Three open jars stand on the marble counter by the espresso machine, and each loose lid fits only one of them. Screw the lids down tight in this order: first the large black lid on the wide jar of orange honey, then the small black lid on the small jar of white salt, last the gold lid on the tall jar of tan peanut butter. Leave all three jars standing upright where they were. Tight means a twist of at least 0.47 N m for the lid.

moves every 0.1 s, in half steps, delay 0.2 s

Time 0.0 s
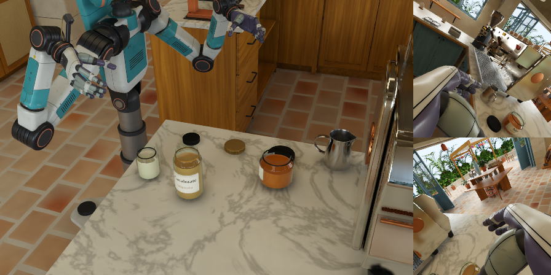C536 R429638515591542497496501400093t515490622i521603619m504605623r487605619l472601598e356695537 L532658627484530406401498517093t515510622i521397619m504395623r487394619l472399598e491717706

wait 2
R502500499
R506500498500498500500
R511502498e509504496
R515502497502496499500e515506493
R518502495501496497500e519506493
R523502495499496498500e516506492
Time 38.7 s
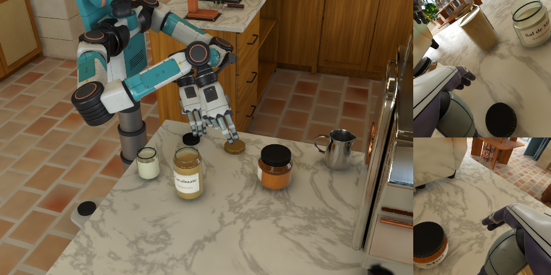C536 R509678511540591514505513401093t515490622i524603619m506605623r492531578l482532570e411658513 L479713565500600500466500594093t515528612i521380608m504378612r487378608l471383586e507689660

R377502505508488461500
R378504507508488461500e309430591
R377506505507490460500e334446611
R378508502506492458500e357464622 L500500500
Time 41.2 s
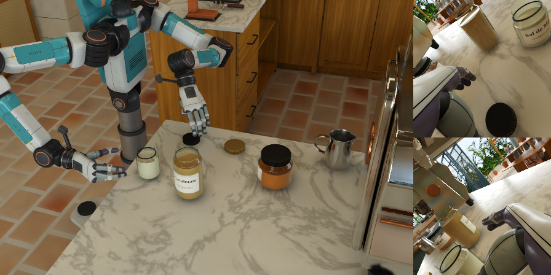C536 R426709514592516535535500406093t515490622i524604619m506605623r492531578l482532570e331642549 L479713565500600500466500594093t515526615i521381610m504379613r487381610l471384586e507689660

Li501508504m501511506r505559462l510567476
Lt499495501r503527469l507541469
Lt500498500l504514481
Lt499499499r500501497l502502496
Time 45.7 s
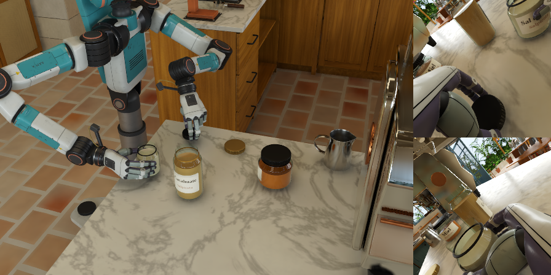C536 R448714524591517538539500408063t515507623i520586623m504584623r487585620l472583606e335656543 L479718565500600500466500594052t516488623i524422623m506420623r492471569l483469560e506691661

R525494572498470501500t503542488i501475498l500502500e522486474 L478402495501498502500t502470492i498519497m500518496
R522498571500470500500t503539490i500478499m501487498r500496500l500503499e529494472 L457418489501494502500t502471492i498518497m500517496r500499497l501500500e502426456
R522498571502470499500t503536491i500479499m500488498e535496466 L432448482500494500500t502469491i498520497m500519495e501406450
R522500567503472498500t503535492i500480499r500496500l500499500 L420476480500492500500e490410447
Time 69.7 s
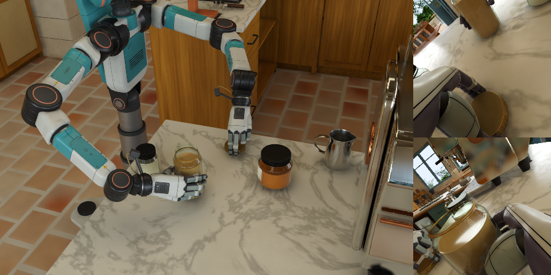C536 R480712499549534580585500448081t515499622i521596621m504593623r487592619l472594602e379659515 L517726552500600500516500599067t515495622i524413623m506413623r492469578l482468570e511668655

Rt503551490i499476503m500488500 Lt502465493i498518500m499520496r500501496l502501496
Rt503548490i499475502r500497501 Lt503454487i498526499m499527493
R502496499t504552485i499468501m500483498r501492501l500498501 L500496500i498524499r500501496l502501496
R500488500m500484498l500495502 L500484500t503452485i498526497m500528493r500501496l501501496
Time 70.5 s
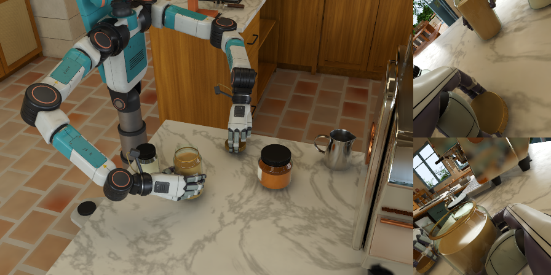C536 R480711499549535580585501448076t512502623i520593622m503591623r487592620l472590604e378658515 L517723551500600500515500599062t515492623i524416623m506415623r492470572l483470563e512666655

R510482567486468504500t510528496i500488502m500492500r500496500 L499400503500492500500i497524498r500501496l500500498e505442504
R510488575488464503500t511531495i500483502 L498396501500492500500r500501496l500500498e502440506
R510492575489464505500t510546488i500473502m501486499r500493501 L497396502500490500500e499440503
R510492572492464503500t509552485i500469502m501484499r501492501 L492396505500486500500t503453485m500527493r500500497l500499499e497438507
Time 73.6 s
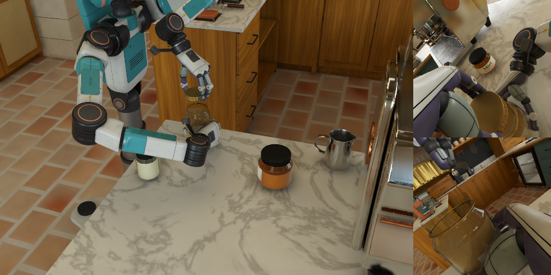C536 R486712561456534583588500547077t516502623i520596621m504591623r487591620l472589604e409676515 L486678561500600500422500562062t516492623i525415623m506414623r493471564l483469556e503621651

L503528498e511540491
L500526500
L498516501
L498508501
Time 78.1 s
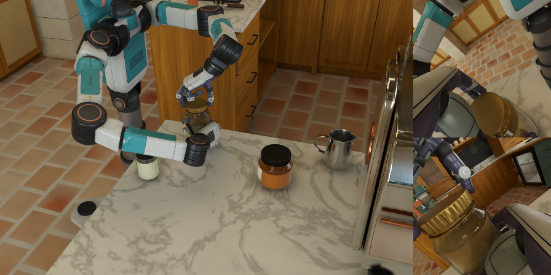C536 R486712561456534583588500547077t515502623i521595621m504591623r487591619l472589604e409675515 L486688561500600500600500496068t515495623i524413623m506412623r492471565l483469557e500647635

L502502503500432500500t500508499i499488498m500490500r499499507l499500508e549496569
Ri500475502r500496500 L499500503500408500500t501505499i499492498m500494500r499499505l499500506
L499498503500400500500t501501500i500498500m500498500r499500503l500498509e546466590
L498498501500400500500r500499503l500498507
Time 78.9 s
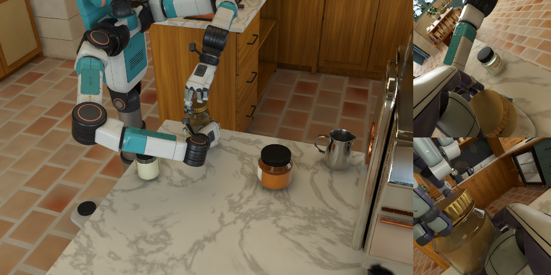C536 R486712561455534583588501547077t515502623i521596621m504591623r487591620l472589604e409676515 L486689561500600501547499588083t515501622i524404621m506403623r492469574l482468568e513637660

L497498502500432500500r500500502e441390486
L498498501500432500500r500500501l501500501
L498500501500430500500l501500501e448440471
Rr500496500 L498500501500428500500e482490476
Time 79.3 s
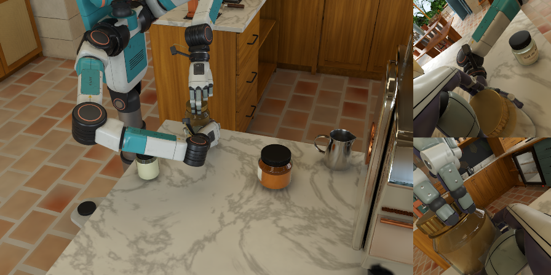C536 R486712561455534583588501547077t515502623i521596621m504591623r487591620l472589604e409676515 L486689561500600500494500600083t515501622i524404621m506403623r491469578l481468570e504614661

L500498500500420500500e502526470
L499498498500408500500e507550455
L499498498499424498500e506550458
L498498501499462498500
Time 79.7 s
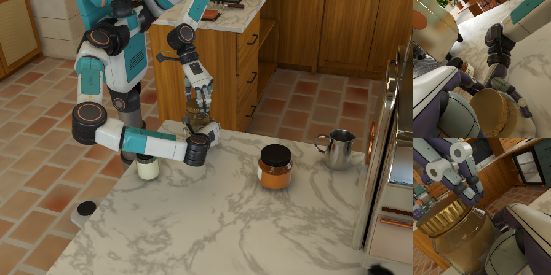C536 R486712561455534583588501547077t515502623i521596621m504591623r487592620l472589604e409675515 L486689561500600500440499580083t515501622i524404621m506403623r491469578l481468571e498609654

hold
hold
hold
Lt500497500i500503501m500503500
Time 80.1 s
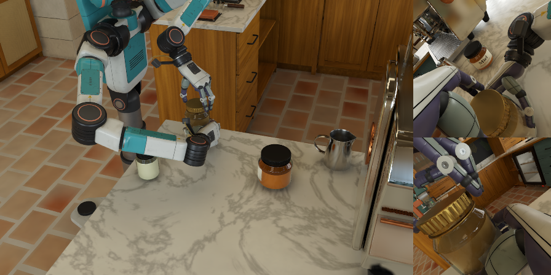C536 R486712561455534583588501547077t515502623i521596621m504591623r487592620l472589604e409676515 L486689561500600500422501562083t515501622i524404621m506403623r491469578l481468571e499615649

Lt500493500i500507501m500507500
Lt500490500i500510502m500510500
Lt500489500i500511501m500511500
Lt500491500i500503501m500505500
Lt500496500i499504500
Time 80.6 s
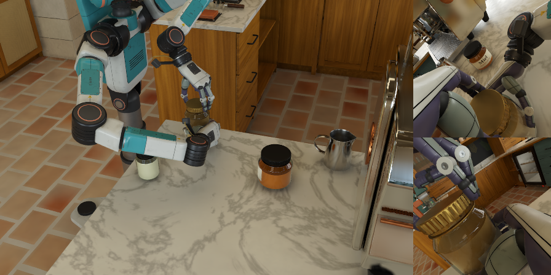C536 R486712561455534583588501547077t515502623i521596621m504591623r487592620l472589604e409676515 L486689561500600500422500562069t515494622i524410623m506411623r491469578l481468571e499615649

Lt501477498i498513501m500512498r500501496l501500497
Lt503460491i498525500m500522496l502501496
L498502501501522502500t504454487i498527499m500525494r500501496e530534517
L498506501501560502500t505453485i498528498m500526493r500501496l502500496e564576544
L501508502500586500500t504452485i497528497r500501496l502500496
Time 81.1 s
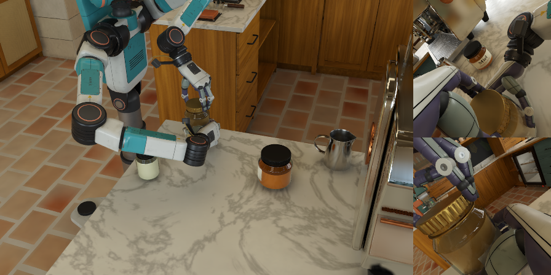C536 R486712561455534583588501547077t515502623i521596621m504591623r487592620l472589604e409676515 L486689561500600500422500562064t515493622i524412623m506414623r491469576l482468568e499615649

L499508503500594500500m500525494r500501496
L496506500498592501500r500501496l501501496
L497506499498584501500
L498506501498580501500r500501496l500501496
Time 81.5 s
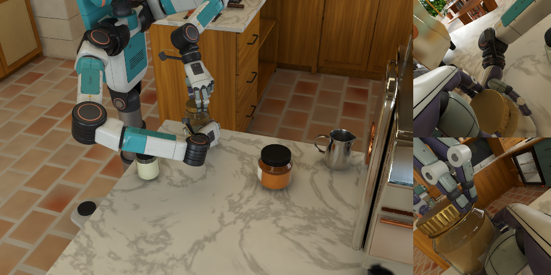C536 R486712562456534583588501547077t515502623i521596621m504591623r487592620l472589604e409675515 L486689561500600501466499594063t515492623i525414623m506415623r492470572l483469563e510628659

L498506501498580501500r500501496e515574502
L498506501498580501500
L498506501498584501500t504453485i497526498r500500496l501499498
L497504499498592501500
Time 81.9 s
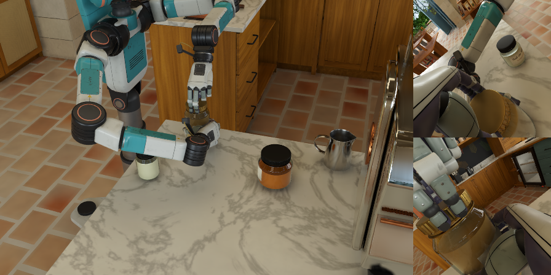C536 R486712562456535583588501547077t515502623i521596621m504591623r487592620l472589604e409675515 L486689561500600501527499596063t515492623i524414623m505415623r492472568l483470559e515640663

L496502500499594503500e473528436
L496502500499588503500e466486432
L496502500498578501500t503454485r500499498
L497502502498568501500
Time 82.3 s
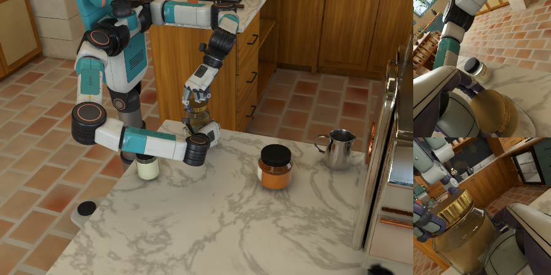C536 R486712562456534583588501547077t516502623i521596621m504591623r487591620l472589604e409676515 L486689561500600501581499559063t516492623i524414623m505415623r492472565l484469557e512651652

Ri500474502r500495500 L497502502499558503500e462502441
L497502502501548502500
L497500502501534502500t499454485l500500501
L497500502501518502500t496454485i499527498m502523495
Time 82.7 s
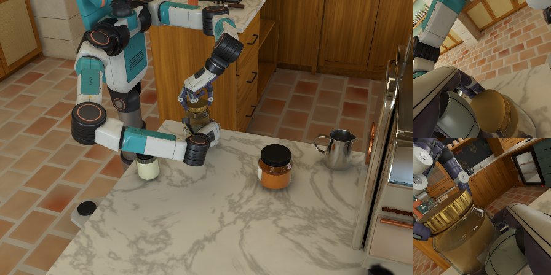C536 R486712562456534583588501547077t516502623i521596621m504591623r487591620l472589604e409675515 L486690561501600500599499512063t519492623i523413623m504415623r492471565l484469556e503649639

Rt500544488i500475502r500494501 Lt493455486i499526498m502522495
hold
Lt492456486i500525498m502521495
Rt499544488i501474502r501496500 L498500504499504503500t491457487
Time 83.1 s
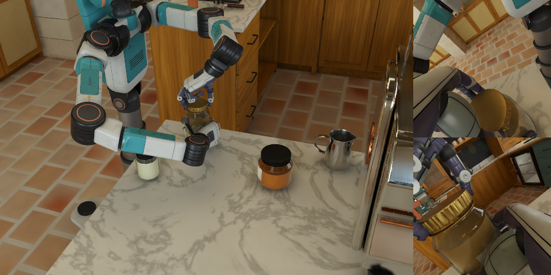C536 R486712562457534583589501546077t517502623i521596621m504591623r487591620l472589604e408675515 L486689561501600500600499498062t521492623i523413623m504416623r492471564l483469556e500648635

hold
Lt491458487i499524498
L497500502501508502500i499523499m503521496
L497500502501516502500
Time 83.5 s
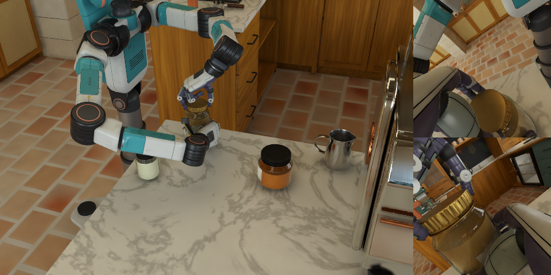C536 R486712562457535583589501546077t517502623i521596621m504591623r487591620l472589604e408675515 L486690561501600500600499497062t519492623i524414623m504416623r492471564l483469556e500649635

L497498502501520502500t492459488
L498498504501520502500t492458487i499524499m502522495
Rt498545488r500495501 L498500504501516502500t492457486i498525498m502523494
Lt492456485i498526498
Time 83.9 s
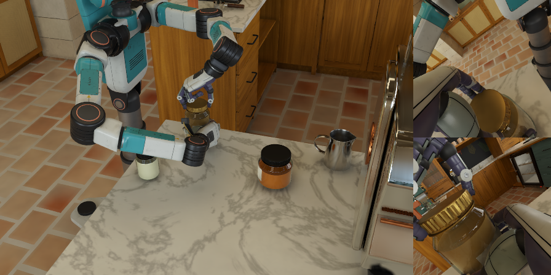C536 R486712561457534583589501546077t517502623i521596621m504591623r487591620l472589604e408675515 L486689561501600500600499491063t518492623i524413623m505415623r492471564l483469556e498649633

hold
hold
Rt497545488m501487500r501497500 L498498504t495476496i500513500m501512498
L498496504t501500500i499500500m500501500r500500501e496488498
Lt500501500i500499500m500499500r500500501e496484498
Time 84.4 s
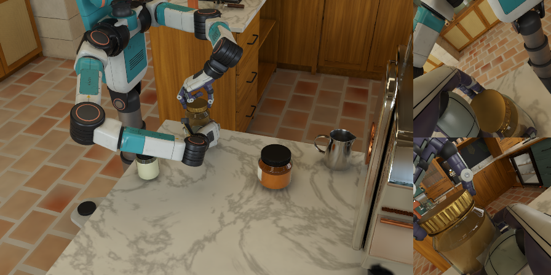C536 R486712561457534584589501545077t517502623i521596621m504591623r487591620l472589604e408675515 L486690561501600500599499486062t518492623i524413623m505415623r492471564l483469556e497649632

Rt497546487i501473502m500486499r500495500 Lr500500499
Rt499548486i500472502m500485499 L499496503t499500500i501500500m501500500r500500499
Rt500550485i500471502m500484499r500494501 L499492503i500499500m501500500
Rr500493501 L498476501t499504500i500495500m501496500r500500501
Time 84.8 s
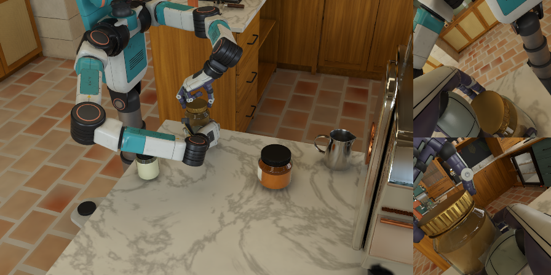C536 R486712561456534583589501546077t515502623i521596621m504592624r487592620l472589604e409675515 L486689561500600500599500485068t518495623i524411623m504413623r492471565l483469557e497647631

Rt500548486i500472502m501485499 L499460503497498499500t498507499i500493499m501492500r499499505l499499504
Rt500547487i500474502r500495500 L504446517489482498500t498509499i500492498m501489499r499499506l499500508e540464551
Rt500545488i500475502m500487499r500496500 L508440535482464495500i500494498l500501508
R501490502t500544488i500474502 L510442553475452495500t499503500i500497500m501496500r500499503l500500508
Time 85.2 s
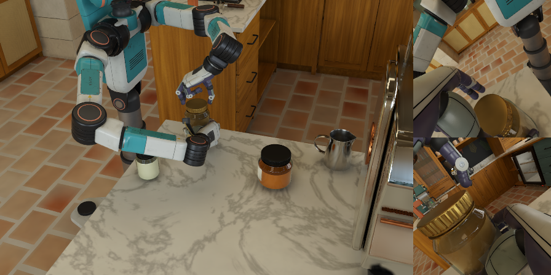C536 R486712561455534583588501547077t514502623i521596621m504591624r487592620l472589604e409675515 L486685561500600500599500485075t517498623i524407622m505409623r492471566l483469558e497644632

R499480498t500546487i500473502m500486499r500495500 L509450558469444496500r500499503l500498504
R496474483495508496500t502548487i500472502m501485499r501494501 L508456561467442500500r500499503l500498504
R493474464492516495500t507548486m501483499r501491501 L508458561464442504500r500499503
R490478444488524496500t511548486i500471501l500497501 L507462562462442508500
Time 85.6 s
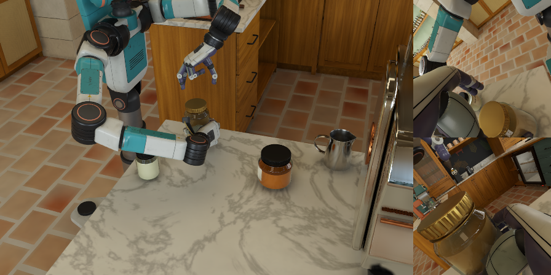C536 R486711561455534583588501547077t509503623i521595621m504592624r487594620l472589604e409675515 L488673570508598483598495519088t516504622i524402621m506401623r492469573l482469566e512637658

R489484431485532495500t513547487i499474502r500491501l499497501 L508464561462444510500r500500502l500500502
R489490427487536494500t513546488m500484499 L510464560461448513500
R487492428490536495500 L509464558460450516500r499500502
R486492426492536498500t511546488i500475502m500485499r500494501l499500500 L508466557461452518500l501500501
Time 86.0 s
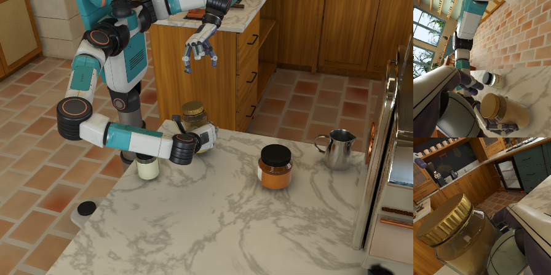C536 R485708550472543586595502530076t508502623i522595622m504592624r488594620l472588605e398669514 L491664582516591462580510559087t515504622i524402621m506401623r492468576l482468569e519636691

R487492425493536497500 L507470555462456519500
R487494425498536497500t510544489i500477502m500487499r500496500l501500500 L504474547466464517500
R487496428501538497500i500476502l501501500 L503478538472472516500
R487496428503538498500t509543489l501500500 L505484526480480513500
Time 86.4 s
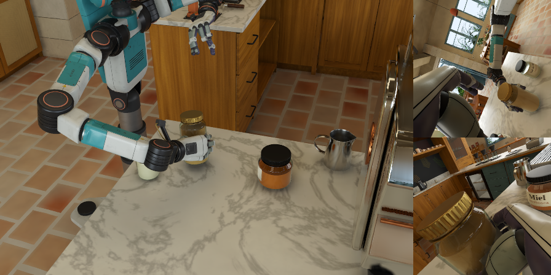C536 R484708533497549587600500503077t512502623i521595621m504591624r487592620l471587605e387663514 L494656594523579443552539576087t515504622i524402621m506401623r491468578l482468570e514635718

R487496428505536497500t509545488i500475502r500495500l500499500 L504490517487486509500
R487496428508536495500 L501494509493492504500e498514511
R487496428511534495500t508546488i500474502m501486499r500495501 Le498496504
R488498434512530497500m501487499r500495501l500502499
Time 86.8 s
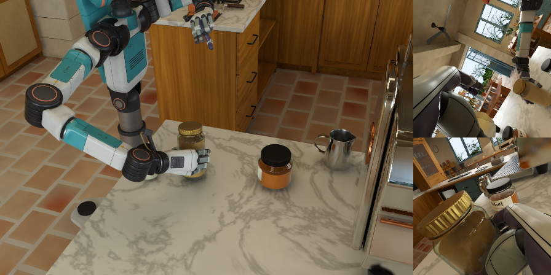C536 R482708517523547585597498475077t514502623i521595621m503591624r487592620l472587605e380658515 L495653600526571435535556575087t515504622i524402621m506401623r491468579l482468570e511641728

R490502444512528497500
R494510461512520497500t508544488i500474502r500496500l500504499
R495514474508512497500t508543489i500475502m500488499r500497500l500505499
R495514489503506498500 L499498503
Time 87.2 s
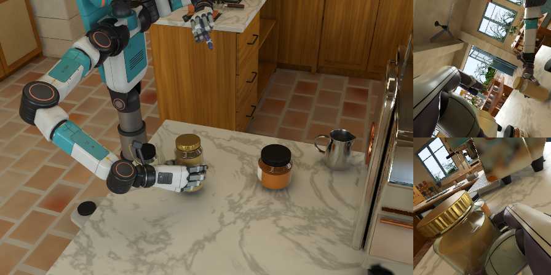C536 R481709502544538581588499452077t514502623i521596621m504591624r487591620l472588604e377657515 L495652600526571435534557575087t515504622i524402621m506401623r491468579l482468570e511641728

R496506498t507543489r500496500l499500500
R499498503
Rt506545488i500474502m501487499l500499501
hold
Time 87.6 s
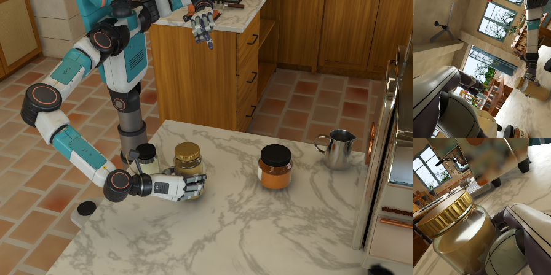C536 R480712498550534580585499447077t516502623i520595621m503591624r486591620l472592603e379659515 L495652600526571435534557575087t515504622i524402621m506401623r491468579l482468570e511641728

Rr500495500
R499500503t504538492i500479502m501490499r500496500
Rt501515500i500492502m500496500r500499500
R498500501t499500500i500501500m500501500r500501500
Rt500499500l500501500
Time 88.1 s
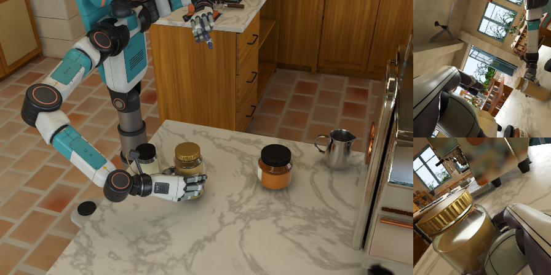C536 R480712498550534580585499447077t517502623i520596621m504591623r486591620l472591604e379659515 L495652600526571435534557575087t515504622i524402621m506401623r491468579l482468570e511641728

R497500502m500501500r500501500
Rt501500500i501500500m500501500r500502500l500502499
R497500499t500499500i500501500m500503500r500503500l500503499
R492498491t500495499i501505499m500507500r500506500l500505498
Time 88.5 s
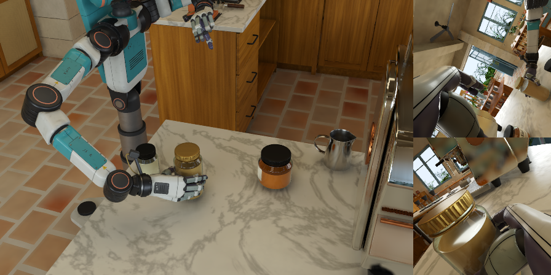C536 R480712498550534580585499447082t516499623i520599621m503593624r486592620l472592603e379659515 L495652600526571435534557575087t515504622i524402621m506401623r491468579l482468570e511641728

R484496479t499492498i501505498m500510499r501510500l500507497
R473494458t499491499m501510500r501508500l500507496
R463492443
R453478435498500501500t499498500m501503500r500503500
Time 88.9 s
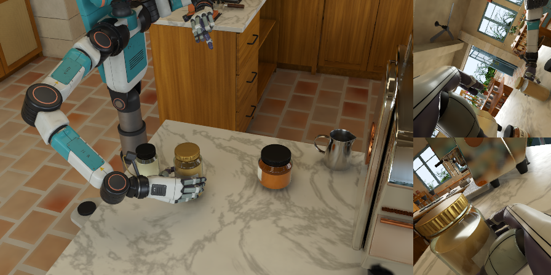C536 R478711495550534580585499447093t516493622i521603619m503601623r487601620l472598601e379659515 L495652600526571435534557575087t515504622i524402621m506401623r491468579l482468570e511641728

R446460437495500503500r500503500
R440442462487500509500t500501500i500499500
R437434495480500513500
R444438512478500514500
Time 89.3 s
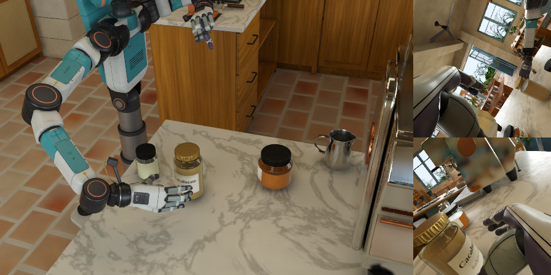C536 R467706481549538579585500447093t515490622i521604619m504605623r487605620l472601599e379659515 L495652600526571435534557575087t515504622i524402621m506401623r491468579l482468570e511641728

R454450517480500513500e442444528
R469466515485500510500e459462521 L500500500
R479478509490500506500e475478513
R489488505495498503500
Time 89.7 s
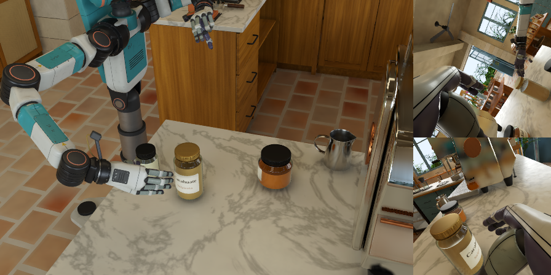C536 R456694483545554571585500447093t515490622i521603619m504605623r487606620l472601599e366645520 L495652600526571435534557575087t515504622i524402621m506401623r491468579l482468570e511641728

hold
hold
hold
hold
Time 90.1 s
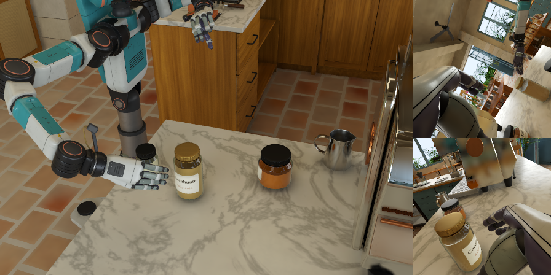C536 R454692484543558570585500447093t515490622i521603619m504605623r487606620l472601599e362642522 L495652600526571435534557575087t515504622i524402621m506401623r491468579l482468570e511641728

hold
hold
hold
hold
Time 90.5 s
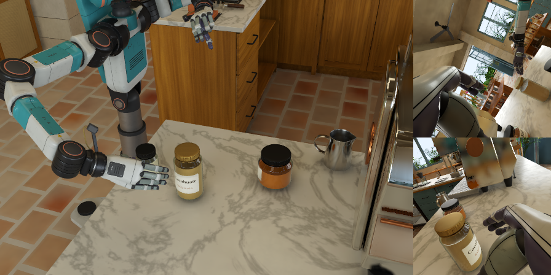C536 R454692484543557570585500448093t515490622i521603619m504605623r487606620l472601599e363642522 L495652600526571435534557575087t515504622i524402621m506401623r491468579l482468570e511641728

hold
hold
hold
hold
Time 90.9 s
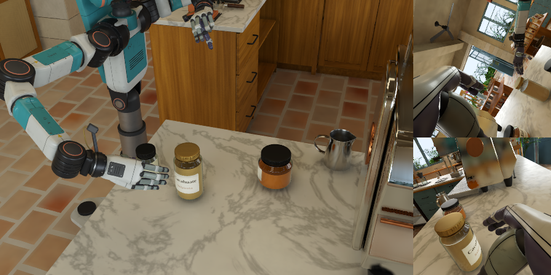C536 R454692484543557570585500448093t515490622i521603619m504605623r487606620l472601599e363642522 L495652600526571435534557575087t515504622i524402621m506401623r491468579l482468570e511641728

done
